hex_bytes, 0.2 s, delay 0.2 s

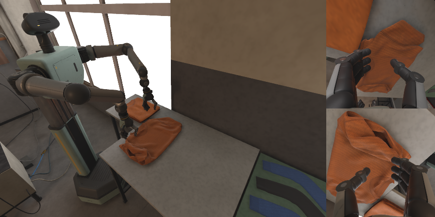R -262 793 776, 12 99 -8, -99 12 2, 50, tips 0 -34 145, 23 33 147, 0 33 147, -23 33 146. L -129 760 1048, 15 98 -10, 94 -17 -31, 46, tips 0 32 145, 23 -31 147, 0 -31 147, -23 -31 147. Base. Camera 924, -2 59 81, 100 4 0

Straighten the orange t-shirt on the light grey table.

84978C8157E17DD6B78F88007F080080081280080081280080080C80079F7E57C082982074E9978008118008007F48008007F18008007F1800800800800
